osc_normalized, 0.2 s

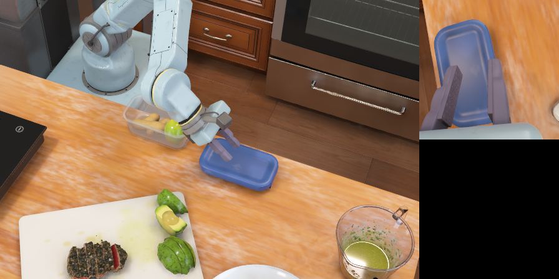R 559 -389 97, 74 -6 -67, -7 -100 0, 30. Camera 837 -1274 1244, -22 61 -77, 93 37 3

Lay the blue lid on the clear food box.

[0.093, -0.032, -0.027, 0.004, -0.035, 0.078, 0.15]
